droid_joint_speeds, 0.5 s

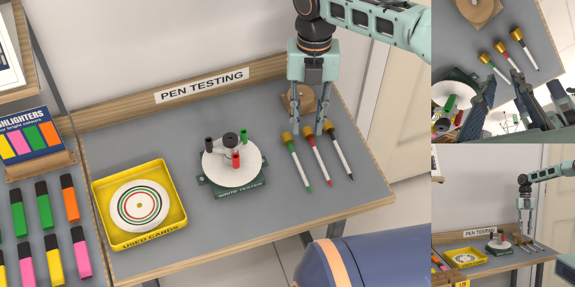R joints 31 59 53 75 -36 81 40, 556 6 95, -27 9 -96, -30 -95 0, 32. Torso joints 310. Base. Camera -150 302 1159, 55 -8 -83, -23 -97 -6

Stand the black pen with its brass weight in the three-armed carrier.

[-0.07, 0.27, -0.04, -0.38, -0.24, 0.35, -0.74, 0.79, -0.002, 0.000, 0.000, 0.000]
